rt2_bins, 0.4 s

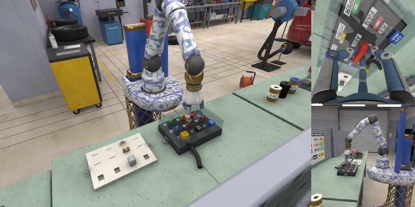R 440 2 956, 2 2 -100, 100 4 2, 22, tips 0 -23 146, 14 7 147, -17 8 146. Base. Camera 916 -417 1450, -74 37 -56, 47 88 -4

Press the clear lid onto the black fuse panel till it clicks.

0 128 128 138 128 127 128 247 128 150 116 105 115 105 155 112 106 128 128 128
